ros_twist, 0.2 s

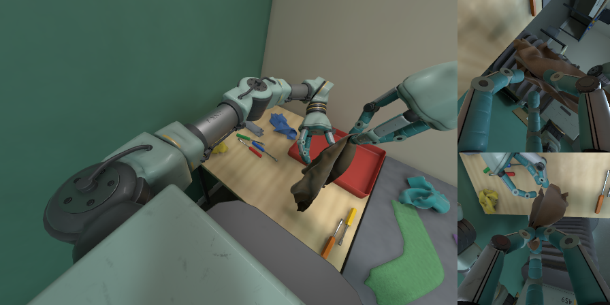R 433 -12 370, 3 37 -93, -66 -69 -30, 2, tips 0 -6 148, 7 7 148, -7 8 147. L 483 35 198, -76 -40 -50, 18 -88 43, 32, tips 0 24 146, 21 -12 147, -21 -12 147. Base. Camera 86 49 591, 49 41 -77, 64 -77 0

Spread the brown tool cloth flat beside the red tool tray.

right_twist: {linear: {x: 0.000, y: 0.002, z: 0.000}, angular: {x: 0.00, y: 0.00, z: 0.00}}
right_gripper: {position: 0.000}
right_thumb: {thumb_x: 0.000, thumb_y: 0.000, thumb_z: 0.000}
right_index: {index_x: 0.000, index_y: 0.000, index_z: 0.000}
right_middle: {middle_x: 0.000, middle_y: 0.000, middle_z: 0.000}
left_twist: {linear: {x: -0.029, y: -0.016, z: -0.017}, angular: {x: 0.00, y: 0.00, z: 0.00}}
left_gripper: {position: 0.032}
left_thumb: {thumb_x: 0.000, thumb_y: 0.000, thumb_z: 0.000}
left_index: {index_x: 0.000, index_y: 0.000, index_z: 0.000}
left_middle: {middle_x: 0.000, middle_y: 0.000, middle_z: 0.000}
cmd_vel: {linear: {x: 0.000, y: 0.000}, angular: {z: 0.00}}
